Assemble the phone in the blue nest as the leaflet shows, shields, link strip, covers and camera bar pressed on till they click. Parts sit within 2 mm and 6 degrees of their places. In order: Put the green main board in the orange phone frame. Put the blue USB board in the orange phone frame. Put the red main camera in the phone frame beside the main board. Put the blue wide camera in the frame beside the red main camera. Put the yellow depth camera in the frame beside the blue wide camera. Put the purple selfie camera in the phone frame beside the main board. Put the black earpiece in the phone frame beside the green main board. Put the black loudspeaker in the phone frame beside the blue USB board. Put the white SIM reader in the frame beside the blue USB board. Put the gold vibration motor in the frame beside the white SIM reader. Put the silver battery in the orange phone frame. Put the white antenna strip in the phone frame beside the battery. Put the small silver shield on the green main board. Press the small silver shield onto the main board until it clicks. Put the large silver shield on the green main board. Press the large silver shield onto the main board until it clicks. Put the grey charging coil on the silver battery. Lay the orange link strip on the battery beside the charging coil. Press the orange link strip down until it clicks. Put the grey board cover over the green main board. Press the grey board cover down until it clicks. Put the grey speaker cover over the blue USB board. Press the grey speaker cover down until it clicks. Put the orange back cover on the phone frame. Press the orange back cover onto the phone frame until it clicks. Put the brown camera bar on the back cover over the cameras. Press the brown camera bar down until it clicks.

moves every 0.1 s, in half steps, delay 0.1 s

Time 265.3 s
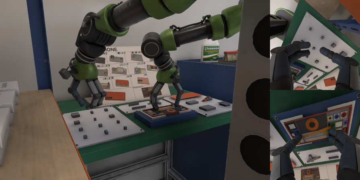C513 R530559430497600503406498467077t500452646i512546646m488546646e595473405 L463548391500600500416500554022t500520630i512481631m488481631e534464323

R501498498t500499500
R501494498
R501488498
R503480499t500501500
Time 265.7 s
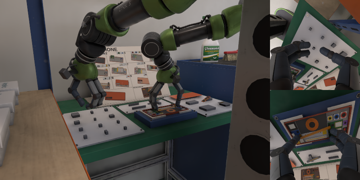C513 R530559430496600503406498467082t500450645i512548646m488549646e595473405 L463548391500600500416500554022t500520630i512481631m488481631e534464323

R503474499
R502472501
R500478500
R500484500
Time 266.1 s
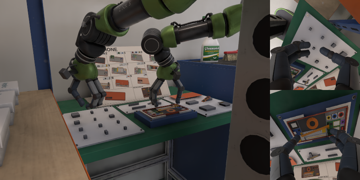C513 R530556430496600503406498467081t500450645i512548646m488549646e596473405 L463548391500600500416500554022t500520630i512481631m488481631e534464323

hold
hold
hold
R502498501
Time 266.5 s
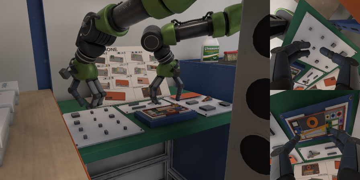C513 R530553430496600503406498467081t500450645i512548646m488549646e597473405 L463548391500600500416500554022t500520630i512481631m488481631e534464323

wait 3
R503496497502512507500
R504494495503526514500
R504494495501548520500
R506494496500566523500
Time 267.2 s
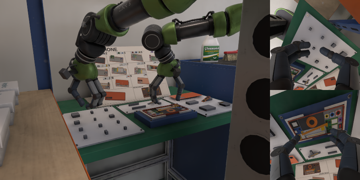C513 R530553430494600504404495472081t500450645i512548646m488549646e598473404 L463548391500600500416500554022t500520630i512481631m488481631e534464323

R505494498494582521500
R505494498490592520500
R503494499486598514500
R501496498482600508500
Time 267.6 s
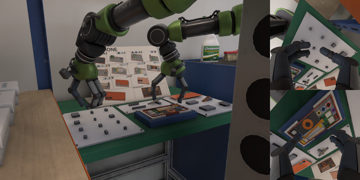C513 R531552430484598507402483513081t500450645i512548646m488549646e603473404 L463548391500600500416500554022t500520630i512481631m488481631e534464323

R501498498480600501500
R501498498479600494500
R501498498480600486500
R500500500479600482500
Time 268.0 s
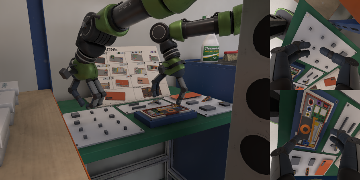C513 R531551429485599507426485565081t500450645i512548646m488549646e603473404 L463548391500600500416500554022t500520630i512481631m488481631e534464323

R500500500484600481500
R501500498487600482500
R501498498492600488500
R503496497495602492500
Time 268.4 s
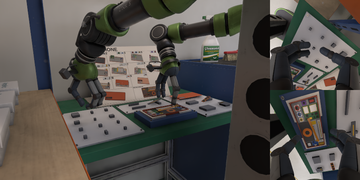C513 R531552429498600502473498596081t500450645i512548646m488549646e600473405 L463548391500600500416500554022t500520630i512481631m488481631e534464322

R503496497498602495500
R503496497499602497500
R503496497499604497500
R503496497499602497500
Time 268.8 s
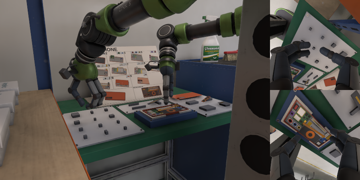C513 R531551429502600499523500597081t500450645i512548646m488549646e605473402 L463548391500600500416500554022t500520630i512481631m488481631e534464323

R501496496501594498500
R501496496501582498500
R501494496501564498500
R502492494501546498500
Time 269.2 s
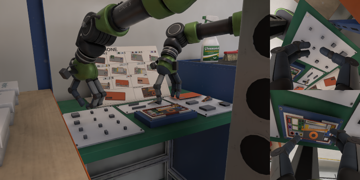C513 R531551429504600497575499566081t500450645i512548646m488549646e613473397 L463548391500600500416500554022t500520630i512481631m488481631e534464323

R504500495503528499500
R503506499
R503510499
R501508498500500500500
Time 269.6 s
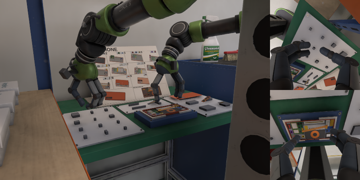C513 R531550428504600497587498549081t500450645i512548646m488549646e616472396 L463548391500600500416500554022t500520630i512481631m488481631e534464323

R501506498
hold
hold
hold
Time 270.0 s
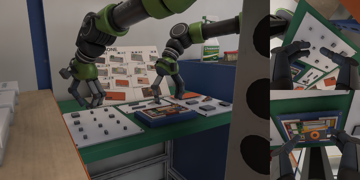C513 R531552428504600497587498548081t500450645i512548646m488549646e616472396 L463548391500600500416500554022t500520630i512481631m488481631e534464323

R501516498499498502500
R501532498499496502500
R501540498
R502536501
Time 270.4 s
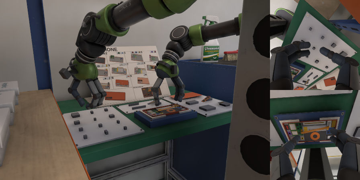C513 R531555428504600497587499550081t500450645i512548646m488549646e616472396 L463548391500600500416500554022t500520630i512481631m488481631e534464323

R502526501500498500500
R501516498
R501510498
hold
